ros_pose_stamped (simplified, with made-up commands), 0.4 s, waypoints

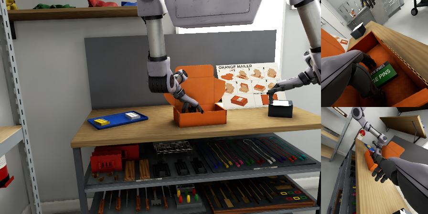R 417 -242 927, 2 31 -95, 7 95 31, 0, tips 56 104 74, 23 78 125, 5 73 129, -13 74 121, -40 102 103. L 442 176 820, 0 0 -100, -43 90 0, 74, tips 15 -2 124, 25 -91 125, 5 -91 125, -11 -40 66, -27 -38 59. Base. Camera -876 -109 1214, 92 32 -23, 32 -95 -4
right_pose: {position: {x: 0.4174, y: -0.2421, z: 0.9268}, orientation: {x: 0.034, y: 0.987, z: 0.157, w: 0.004}}
right_gripper: {position: 0.0000}
right_thumb: {thumb_x: 0.0558, thumb_y: 0.1041, thumb_z: 0.0740}
right_index: {index_x: 0.0233, index_y: 0.0781, index_z: 0.1251}
right_middle: {middle_x: 0.0050, middle_y: 0.0725, middle_z: 0.1294}
right_ring: {ring_x: -0.0132, ring_y: 0.0739, ring_z: 0.1209}
right_little: {little_x: -0.0398, little_y: 0.1023, little_z: 0.1030}
left_pose: {position: {x: 0.4422, y: 0.1758, z: 0.8204}, orientation: {x: -0.220, y: 0.975, z: 0.000, w: 0.001}}
left_gripper: {position: 0.0738}
left_thumb: {thumb_x: 0.0151, thumb_y: -0.0021, thumb_z: 0.1245}
left_index: {index_x: 0.0245, index_y: -0.0908, index_z: 0.1254}
left_middle: {middle_x: 0.0050, middle_y: -0.0910, middle_z: 0.1254}
left_ring: {ring_x: -0.0113, ring_y: -0.0401, ring_z: 0.0656}
left_little: {little_x: -0.0271, little_y: -0.0378, little_z: 0.0593}
base: {forward: 0.0000, left: 0.0000, turn_left: 0.000}

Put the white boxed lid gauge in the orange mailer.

right_pose: {position: {x: 0.4180, y: -0.2411, z: 0.9267}, orientation: {x: 0.034, y: 0.987, z: 0.157, w: 0.004}}
right_thumb: {thumb_x: 0.0540, thumb_y: 0.1046, thumb_z: 0.0740}
right_index: {index_x: 0.0234, index_y: 0.0779, index_z: 0.1251}
right_middle: {middle_x: 0.0050, middle_y: 0.0726, middle_z: 0.1292}
right_ring: {ring_x: -0.0133, ring_y: 0.0740, ring_z: 0.1212}
right_little: {little_x: -0.0397, little_y: 0.1028, little_z: 0.1022}
left_pose: {position: {x: 0.4390, y: 0.1853, z: 0.8904}, orientation: {x: -0.220, y: 0.975, z: 0.000, w: 0.001}}
left_gripper: {position: 0.0743}
left_thumb: {thumb_x: 0.0152, thumb_y: -0.0016, thumb_z: 0.1244}
left_index: {index_x: 0.0245, index_y: -0.0910, index_z: 0.1254}
left_middle: {middle_x: 0.0050, middle_y: -0.0912, middle_z: 0.1255}
left_ring: {ring_x: -0.0115, ring_y: -0.0400, ring_z: 0.0658}
left_little: {little_x: -0.0272, little_y: -0.0379, little_z: 0.0593}
